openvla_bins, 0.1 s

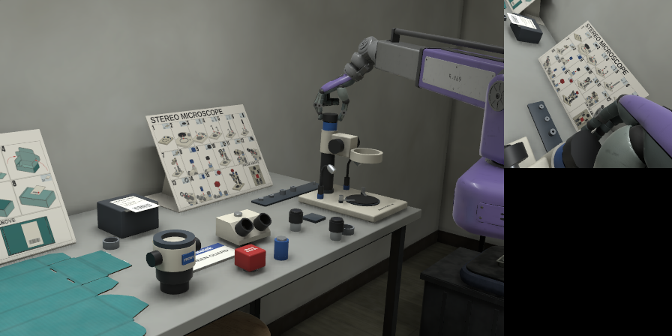R 242 -161 1738, -2 97 24, -97 -8 22, 44, tips 15 18 122, 23 78 123, 6 76 124, -9 32 78, -18 32 70. Base. Camera 530, 3 -97 -24

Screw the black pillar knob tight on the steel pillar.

128 128 128 126 172 139 109 128 129 128 128 127 128 128 128 128 128 128 128 128 128 128 128 128 128
